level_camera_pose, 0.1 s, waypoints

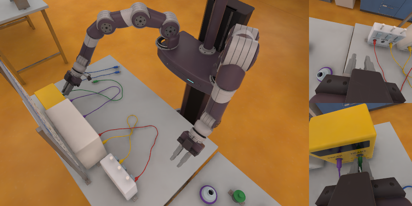R -506 896 733, -55 67 -51, -67 1 74, 13. L 108 781 283, -54 68 -50, -68 0 73, 28. Base. Camera 966, 2 80 59, 100 -2 0
R373724433445567449433501574013 L527695321446568450432500573028 B500500500

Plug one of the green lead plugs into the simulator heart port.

R372724432445567449433501574000 L527695320446568449432500573028
